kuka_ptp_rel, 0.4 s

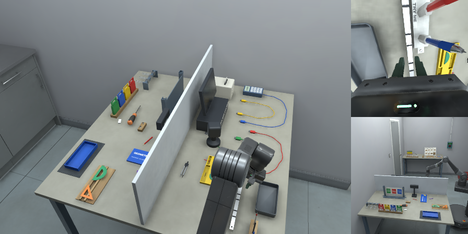R joints -9 56 60 15 67 -13, 673 88 67, -7 24 -97, -26 93 25, 26. Torso joints 485. Base. Camera -151 -155 1162, 62 46 -64, 57 -82 -4

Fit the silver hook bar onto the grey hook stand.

PTP_REL {A1 -0.03, A2 0.17, A3 0.12, A4 0.03, A5 -0.28, A6 -0.05}
